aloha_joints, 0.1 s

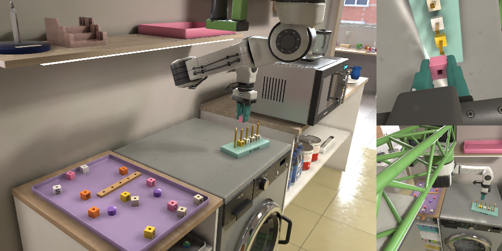R joints -15 69 96 105 -68 -91 6, 636 -275 157, 0 0 -100, -99 12 0, 23. Torso joints 580. Base. Camera -88 896 624, 62 -70 -35, -74 -67 3
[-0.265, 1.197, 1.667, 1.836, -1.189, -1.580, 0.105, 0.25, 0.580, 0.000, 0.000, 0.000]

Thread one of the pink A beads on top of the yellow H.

[-0.267, 1.189, 1.676, 1.836, -1.179, -1.574, 0.104, 0.15, 0.580, 0.000, 0.000, 0.000]
